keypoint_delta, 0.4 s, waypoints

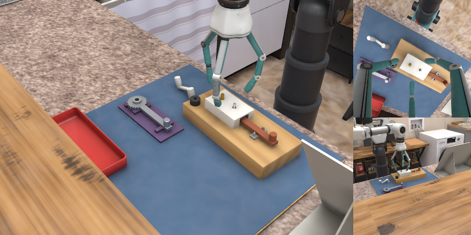R 102 528 722, 0 100 0, 60 0 -80, 84, tips 0 -49 200, 41 24 200, -42 24 199. Camera 636, -1 64 76, 100 1 0

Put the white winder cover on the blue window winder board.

R499536500498500504504500497t500500500i500500500m500500500
